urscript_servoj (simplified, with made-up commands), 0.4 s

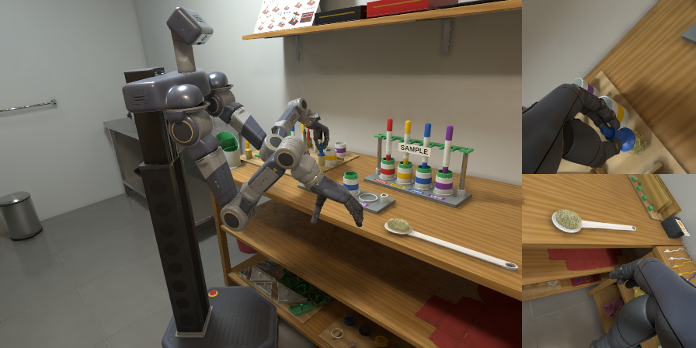R joints 12 26 15 109 10 -100 -22, 481 -320 131, 0 0 -100, 100 0 0, 96, tips 15 -12 123, 21 106 124, 4 106 125, -13 107 122, -28 104 102. L joints -25 55 74 101 -39 -77 -29, 499 400 121, 0 0 -100, -82 -57 0, 10, tips 16 -34 124, 24 -58 125, 6 -59 125, -10 -40 61, -21 -40 55. Torso joints 574. Base. Camera 389 -1161 602, -11 93 -36, 99 8 -9
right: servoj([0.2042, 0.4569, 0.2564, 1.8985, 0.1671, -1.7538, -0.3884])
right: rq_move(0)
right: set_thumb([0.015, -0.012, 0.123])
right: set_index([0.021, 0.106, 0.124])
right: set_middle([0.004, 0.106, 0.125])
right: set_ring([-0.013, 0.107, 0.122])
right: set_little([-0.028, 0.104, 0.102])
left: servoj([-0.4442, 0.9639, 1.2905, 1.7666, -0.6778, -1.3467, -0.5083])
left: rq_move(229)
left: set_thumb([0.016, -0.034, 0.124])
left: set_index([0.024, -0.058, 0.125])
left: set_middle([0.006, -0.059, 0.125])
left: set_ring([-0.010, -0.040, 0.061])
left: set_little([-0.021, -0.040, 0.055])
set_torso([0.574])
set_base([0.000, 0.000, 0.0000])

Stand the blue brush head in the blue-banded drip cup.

left: servoj([-0.6039, 1.0274, 1.2062, 1.8079, -0.7258, -1.4518, -0.5469])
left: rq_move(255)
left: set_thumb([0.016, -0.048, 0.120])
left: set_index([0.022, -0.051, 0.123])
left: set_middle([0.006, -0.052, 0.122])
left: set_ring([-0.010, -0.041, 0.057])
left: set_little([-0.021, -0.040, 0.053])
set_base([0.000, 0.000, 0.0001])
